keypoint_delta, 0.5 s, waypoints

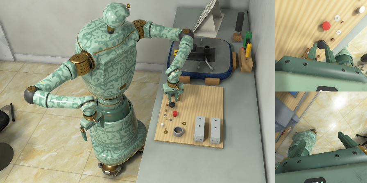R -309 1257 1120, -1 100 1, -69 0 -73, 110. L 132 1288 1375, 0 100 0, -99 0 -16, 28. Base. Camera 1367, -4 66 75, 100 6 0

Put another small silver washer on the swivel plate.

R500500500500500500500500500 L449517443501501498501501498 B500500500
